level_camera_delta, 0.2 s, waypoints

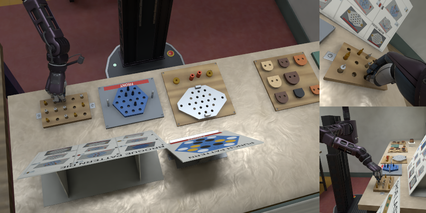R -274 1066 518, -1 100 -9, -12 -9 -99, 2, tips 13 32 104, 21 47 106, 6 46 105, -8 34 53, -18 33 48. Base. Camera 1908, 8 90 42, 100 -9 0

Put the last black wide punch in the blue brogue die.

R500468500501499501498t501508497i499495498m500497499r500500498l500500498 B500500500
